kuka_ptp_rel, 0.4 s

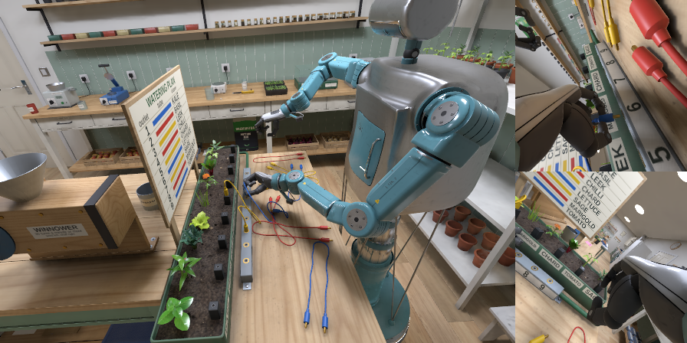R joints 103 84 -126 135 6 -49 89, 444 -332 175, 36 0 -93, 93 0 36, 12, tips 17 28 106, 18 66 108, 6 44 74. L joints 34 6 -66 81 -45 -37 10, 551 -57 75, 91 19 -36, -27 95 -18, 1, tips 17 -35 106, 24 -56 108, 6 -46 62. Torso joints 381. Base. Camera 479 717 652, 1 -84 -54, -100 3 -7

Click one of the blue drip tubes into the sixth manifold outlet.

R: GRIP(12.4)
L: PTP_REL {A1 -0.21, A2 -0.85, A3 0.25, A4 -1.91, A5 -1.62, A6 0.95, A7 1.31}
L: GRIP(0.0)
L: SET_thumb({thumb_x 1.4, thumb_y -0.2, thumb_z -0.2})
L: SET_index({index_x -0.3, index_y -0.7, index_z 0.2})
